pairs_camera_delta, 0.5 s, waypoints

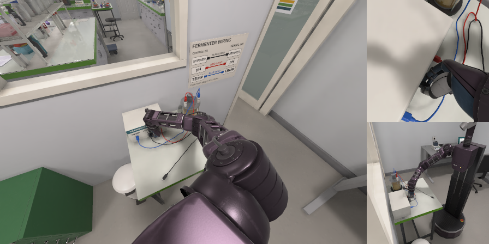R -207 77 771, -66 50 56, 72 21 66, 9, tips 12 29 104, 20 50 106, 5 51 105, -8 35 47, -19 35 43. Base. Head -48 51. Camera 702, 0 -63 -77

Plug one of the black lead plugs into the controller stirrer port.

position x=-5 y=-5 z=+3 rotation rx=+0.2 ry=-0.7 rz=-0.5 grip=-9 thumb thumb_x=+8 thumb_y=+37 thumb_z=-21 index index_x=-4 index_y=-21 index_z=-10 middle middle_x=-1 middle_y=-18 middle_z=-10 ring ring_x=-1 ring_y=+1 ring_z=+0 little little_x=+0 little_y=+0 little_z=+0 | base forward=+0 left=+0 turn_left=+0.0 | head pan=+0.2 tilt=-0.1
